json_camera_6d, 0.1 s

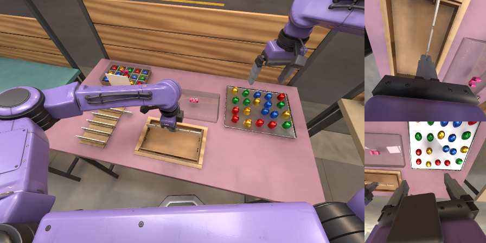R 288 -144 511, 0 53 85, 100 -3 2, 94. L -39 28 622, 3 54 84, 21 -83 52, 2. Base. Head -2 58. Camera 1461, 0 -53 -85
{"right": {"position": [0.288, -0.144, 0.511], "rotation": [-0.034, -0.847, 0.530, 0.999, -0.029, 0.018], "gripper": 0.094}, "left": {"position": [-0.039, 0.028, 0.622], "rotation": [-0.977, -0.160, 0.142, 0.211, -0.828, 0.520], "gripper": 0.002}, "base": [0.000, 0.000, 0.000], "head": [-0.035, 1.011]}

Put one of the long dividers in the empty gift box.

{"right": {"position": [0.287, -0.144, 0.511], "rotation": [-0.035, -0.847, 0.530, 0.999, -0.030, 0.018], "gripper": 0.094}, "left": {"position": [-0.037, 0.031, 0.626], "rotation": [-0.977, -0.159, 0.145, 0.212, -0.829, 0.518], "gripper": 0.000}, "base": [0.000, 0.000, 0.000], "head": [-0.034, 1.010]}
